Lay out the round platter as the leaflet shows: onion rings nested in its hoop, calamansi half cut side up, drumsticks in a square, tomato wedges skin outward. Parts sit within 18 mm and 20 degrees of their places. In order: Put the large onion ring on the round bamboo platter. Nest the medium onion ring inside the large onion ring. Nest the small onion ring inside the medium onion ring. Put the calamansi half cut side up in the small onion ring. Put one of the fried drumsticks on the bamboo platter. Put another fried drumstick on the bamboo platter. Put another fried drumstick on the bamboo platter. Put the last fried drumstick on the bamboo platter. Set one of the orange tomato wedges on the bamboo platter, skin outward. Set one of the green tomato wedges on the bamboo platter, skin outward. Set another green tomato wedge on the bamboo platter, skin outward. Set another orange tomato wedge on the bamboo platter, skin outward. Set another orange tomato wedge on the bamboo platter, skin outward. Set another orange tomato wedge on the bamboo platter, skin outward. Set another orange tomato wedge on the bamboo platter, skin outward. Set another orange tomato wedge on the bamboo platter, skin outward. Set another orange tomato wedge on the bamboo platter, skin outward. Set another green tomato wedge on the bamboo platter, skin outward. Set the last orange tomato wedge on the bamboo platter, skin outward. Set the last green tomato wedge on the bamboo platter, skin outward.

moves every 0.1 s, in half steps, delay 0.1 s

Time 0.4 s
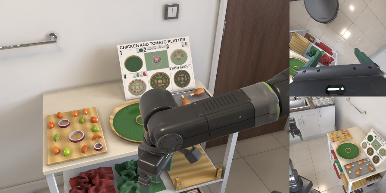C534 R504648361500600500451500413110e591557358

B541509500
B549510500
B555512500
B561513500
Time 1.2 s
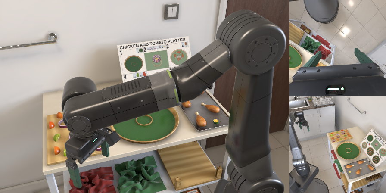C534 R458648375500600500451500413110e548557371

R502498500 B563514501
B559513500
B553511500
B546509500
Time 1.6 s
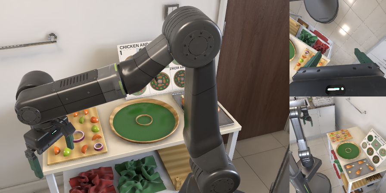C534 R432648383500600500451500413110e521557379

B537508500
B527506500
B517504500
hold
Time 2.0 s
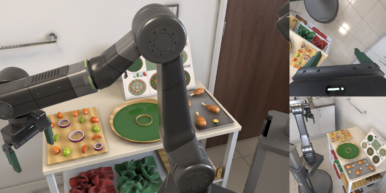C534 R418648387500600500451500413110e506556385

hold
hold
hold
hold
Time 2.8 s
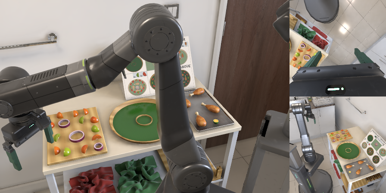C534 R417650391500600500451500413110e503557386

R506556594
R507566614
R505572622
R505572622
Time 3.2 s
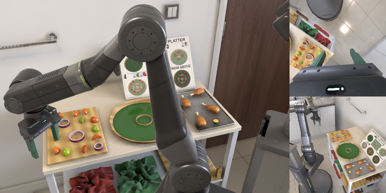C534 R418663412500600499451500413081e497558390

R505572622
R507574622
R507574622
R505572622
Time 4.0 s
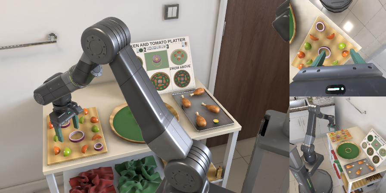C534 R419695463501600499451500413081e473573416

R503552578
R504542560
R502530540
R502520526
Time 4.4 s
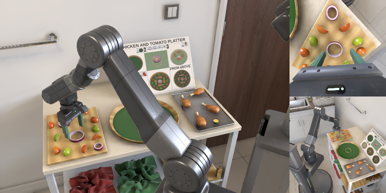C534 R420705479500600499451500413081e467583429

R501508512
R500504504
hold
hold
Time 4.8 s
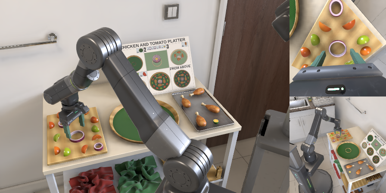C534 R419708482500600500451500413081e465586432

hold
hold
hold
R504496498
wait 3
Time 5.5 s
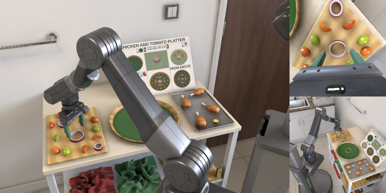C534 R420707482500600500451500413081e465585432

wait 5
R500512500
R498526500
R498532500
R500528498
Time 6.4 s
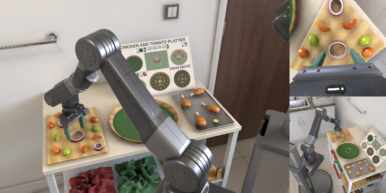C534 R419711482500600500451500413081e464587433

R502518498
R502508498
hold
hold
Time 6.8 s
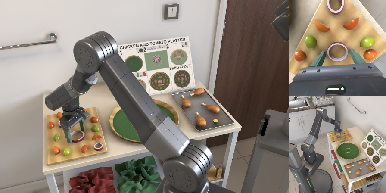C534 R419715482500600500451500413081e462589434

R500498500500500500485
hold
hold
hold
hold
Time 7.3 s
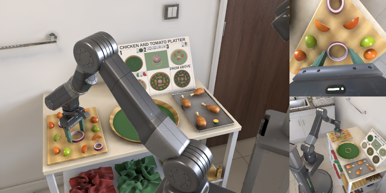C534 R419715482500600500451500413069e462589434

hold
R502498498500500500497
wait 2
R502478500
R502458500
R510454503500500502500
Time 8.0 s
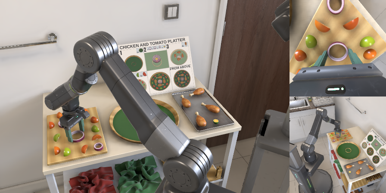C534 R419713482500600500451500413068e463589433

R522462507
R545472515
R566478526
R590486537
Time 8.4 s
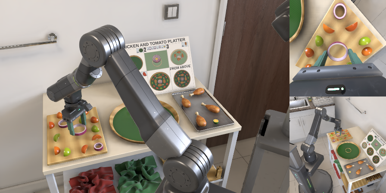C534 R424705484500600500451500413068e469583432

R609494542
R617498545
R617500545
R615498545
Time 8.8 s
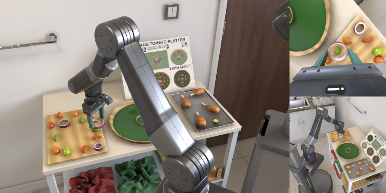C534 R445704493499600500451499413068e480579438

R615498545
R617498545
R615500543
R605506540
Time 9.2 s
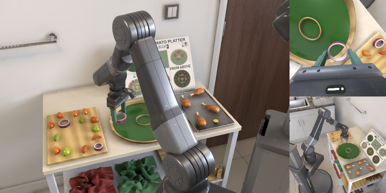C534 R470704503499600499451499413068e491577444

R592512536
R574520528
R557526521
R539524512
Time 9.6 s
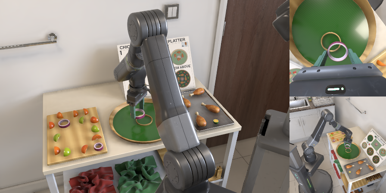C534 R490706512499600499451499413068e500578452

R525516509
R514510503
R508504500
hold
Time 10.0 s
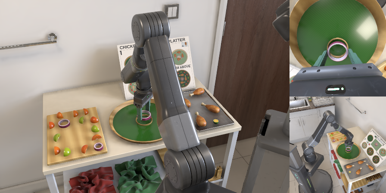C534 R496711514499600500451499413068e502581456

R500498498
hold
hold
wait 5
R500506498
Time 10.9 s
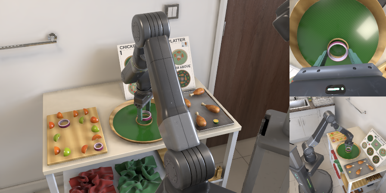C534 R496711514500600500451500413068e502581456

R498516496
R498520496
R500520498
R502516498
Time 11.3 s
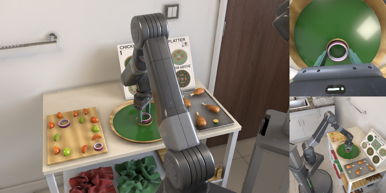C534 R495715514500600500451500413068e501582457

R502510498500500500509
R500504498
R500502498
hold
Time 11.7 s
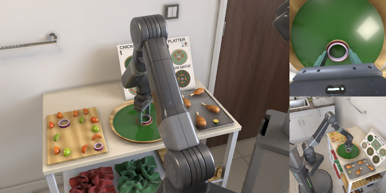C534 R496717514500600499451499413068e501584459

hold
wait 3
R500488498
R500474498
R490460497502500500500
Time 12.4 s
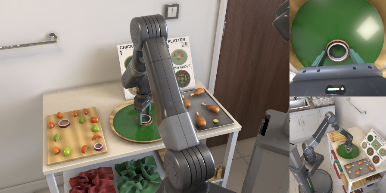C534 R496716514500600499451499413077e501584459

R478454495502500500489
R454458495
R432466494
R405480490
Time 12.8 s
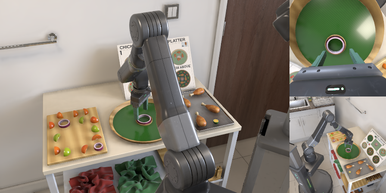C534 R490708514500600501451500413077e500579453

R385492487
R377498487
R377498487
R377498487
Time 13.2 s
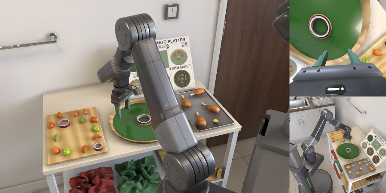C534 R467706511500600500451500413066e489581449

R377500487
R377498487
R377498487
R377498487
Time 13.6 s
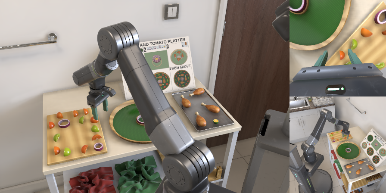C534 R441706509500600500451500413066e476587447

R379500489
R389500489
R401502490
R421504493
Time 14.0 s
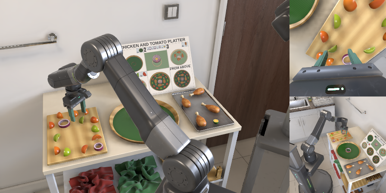C534 R415706506500600500451500413066e463596445

R440506494
R460506494
R476504495
R488502499
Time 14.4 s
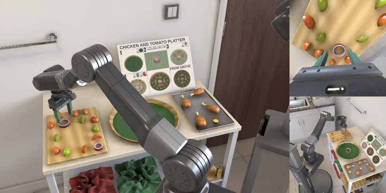C534 R401707505500600500451500413066e456604444

R494498500
hold
hold
hold
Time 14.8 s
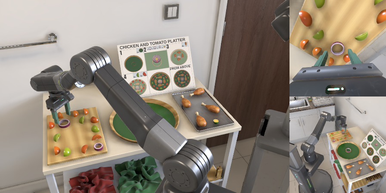C534 R399707505500600500451500413066e455605444

R500510500
R498524500
R498530500
R500526500500500500500
R502516500
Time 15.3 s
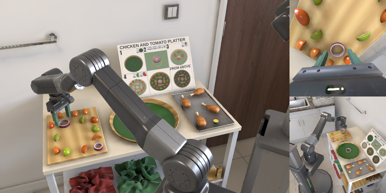C534 R399712505500600500451500413066e454608445

R502508498
hold
hold
R500498500500500500485
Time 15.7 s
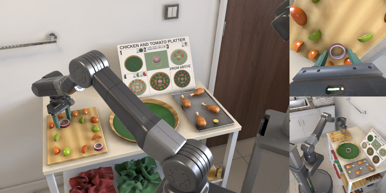C534 R399714505500600500451500413066e453609445

hold
R502500498
hold
R502498498
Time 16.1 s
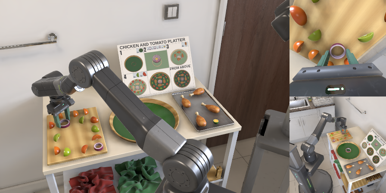C534 R399714505500600500451500413054e453610445

hold
R502498500500500500497
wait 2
R500476498
R502456498
R512452497
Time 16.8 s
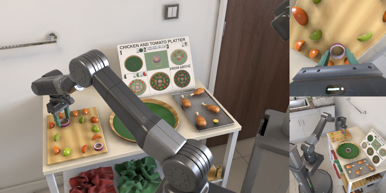C534 R399711505500600500451500413053e453609445

R524464501
R546472503
R570478504
R599486506
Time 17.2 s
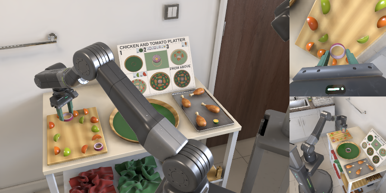C534 R406704506500600500451500413053e458602444

R617494507
R627498508
R627498506
R625498506
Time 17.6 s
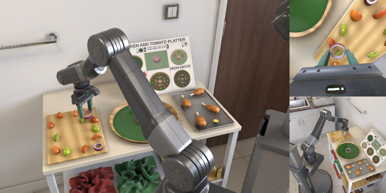C534 R431703508500600500451500413053e470591445

R625498506
R627498508
R627498508
R625498506
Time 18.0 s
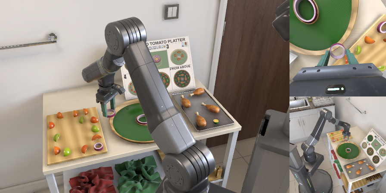C534 R457703511500600500451500413053e483583447

R623500507
R613506507
R601512506
R580520503
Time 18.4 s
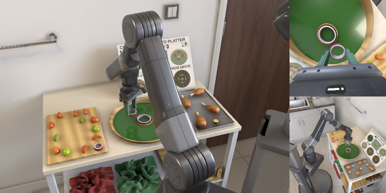C534 R482705513500600500451500413053e496579450

R562524500
R542524501
R526518500
R514510499
